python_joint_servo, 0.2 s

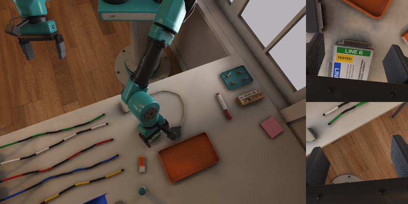R joints 7 14 127 -104 10 -95, 605 -321 278, 62 2 -78, 3 -100 -1, 94. L joints -17 70 64 -53 50 -91, 843 54 62, 31 25 -92, 62 -78 0, 90. Camera 996 6 821, -36 5 -93, 3 100 4
right.servo_j([0.124, 0.241, 2.224, -1.807, 0.172, -1.664])
right.gripper.move(0.094)
left.servo_j([-0.301, 1.219, 1.122, -0.931, 0.881, -1.583])
left.gripper.move(0.090)

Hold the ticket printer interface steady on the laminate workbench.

left.servo_j([-0.300, 1.221, 1.137, -0.942, 0.871, -1.566])
left.gripper.move(0.080)
